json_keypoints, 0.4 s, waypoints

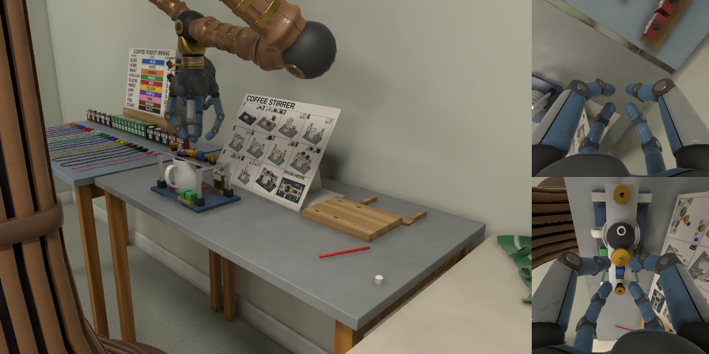R 400 -12 191, 0 0 -100, 72 -70 0, 49, tips 0 -35 179, 33 0 179, 0 34 179, -34 0 179. L 637 312 207, 0 1 -100, 28 96 0, 32, tips 0 26 179, 25 0 179, 0 -26 179, -25 0 178. Base. Camera -281 -1000 452, 66 68 -31, 72 -69 1
{"right": {"points": [399.1, -11.9, 310.8, 374.8, 12.3, 190.7, 424.3, -36.0, 190.9], "thumb": [0.0, -34.5, 179.0], "index": [33.3, -0.4, 178.8], "middle": [-0.1, 34.3, 179.2], "ring": [-34.2, -0.1, 179.0]}, "left": {"points": [637.5, 311.6, 326.8, 644.3, 337.1, 206.9, 629.6, 287.5, 206.7], "thumb": [0.0, 25.6, 178.8], "index": [25.2, -0.2, 178.7], "middle": [0.1, -25.7, 178.7], "ring": [-25.4, -0.2, 178.4]}, "base": [0.0, 0.0, 0.000]}

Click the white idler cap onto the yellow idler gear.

{"right": {"points": [397.5, -101.5, 304.4, 368.1, -82.7, 184.3, 427.1, -120.9, 184.5], "thumb": [0.0, -35.0, 179.0], "index": [35.0, -0.4, 178.8]}, "left": {"points": [637.4, 310.4, 327.4, 644.2, 336.2, 207.5, 629.5, 286.4, 207.2], "thumb": [0.0, 25.7, 179.2], "index": [25.6, -0.3, 178.8], "middle": [0.1, -26.1, 178.9], "ring": [-25.7, -0.2, 178.6]}, "base": [0.1, 0.0, 0.000]}
